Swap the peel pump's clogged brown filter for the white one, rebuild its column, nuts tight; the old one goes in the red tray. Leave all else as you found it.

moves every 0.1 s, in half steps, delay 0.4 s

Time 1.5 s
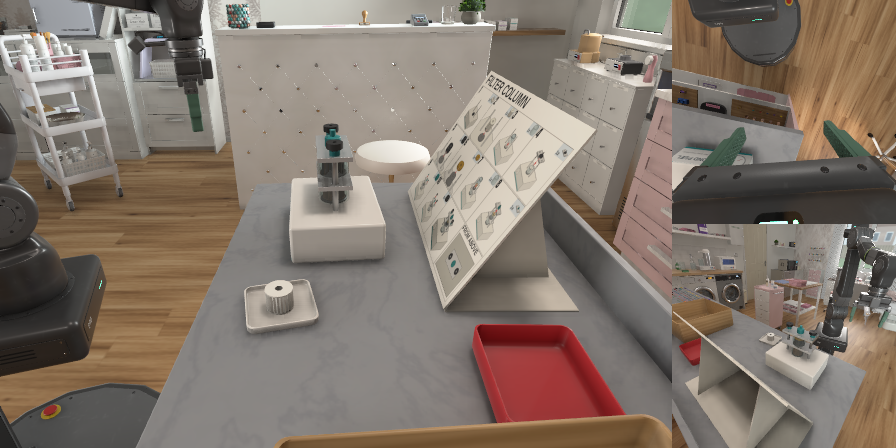C527 R424559482500600500471500596110e353471431

hold
B502496496
B508487485
B515475471
R505500494 B522464459
B526455450
B528451445
B528450444
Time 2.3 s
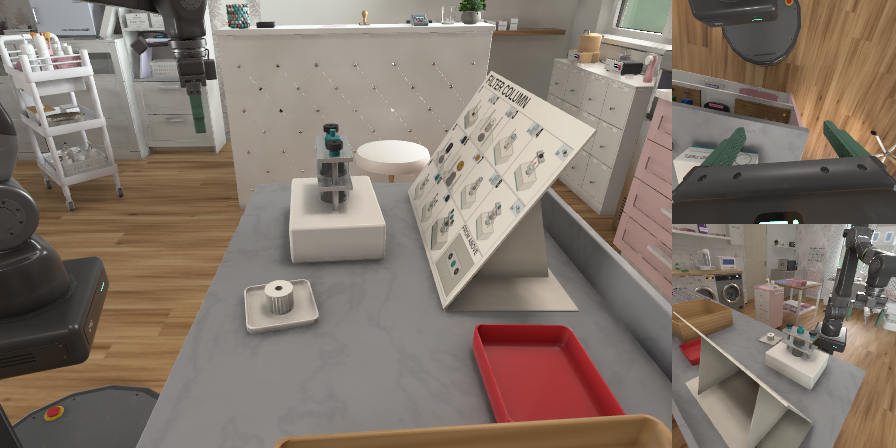C527 R432559474500600500475500597110e358471426

B527453447
B524460454
B518469465
B511481478
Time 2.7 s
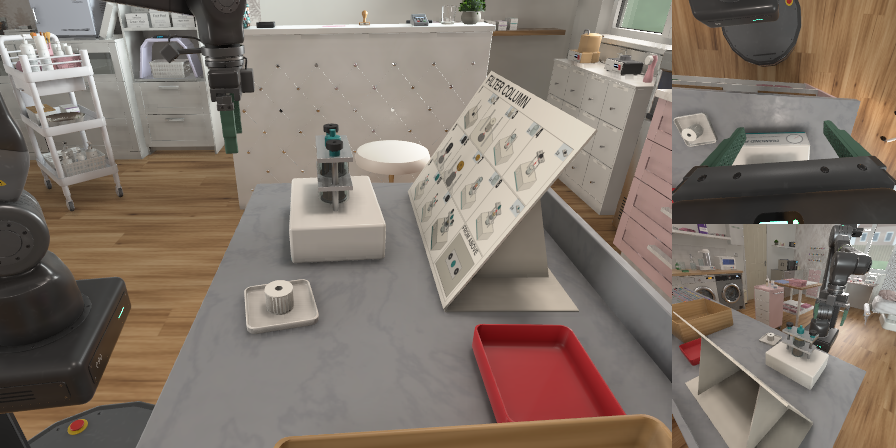C527 R454559444500600500489500599110e371471411

hold
hold
hold
hold
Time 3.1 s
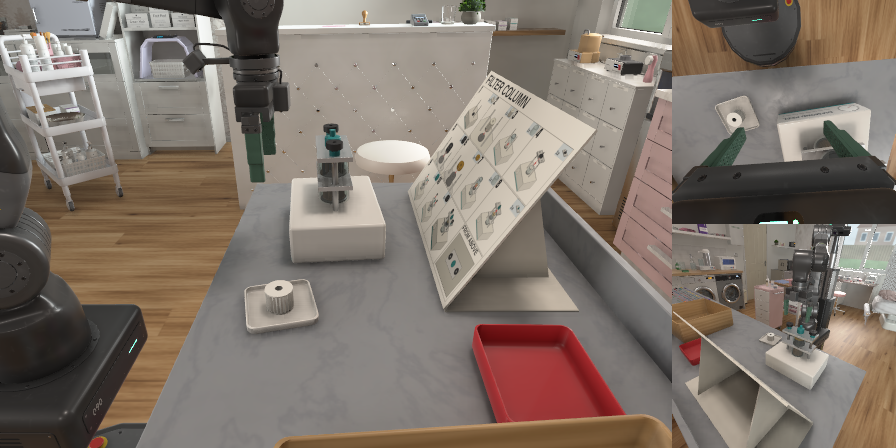C527 R470559414500600501502499600110e385471389

hold
hold
R500496500
R500478500
